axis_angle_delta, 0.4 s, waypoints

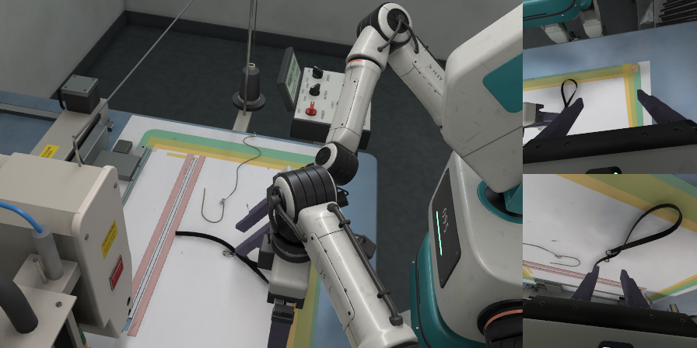R 493 -27 69, 58 12 -81, -19 98 0, 51. L 394 197 185, 0 0 -100, 0 100 0, 128. Camera 405 624 866, 7 -73 -68, -98 -17 8

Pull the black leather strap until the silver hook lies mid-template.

right position: -1.6 0.0 4.0; rotation: -0.20 -0.31 0.93 0.1; gripper: 6.2
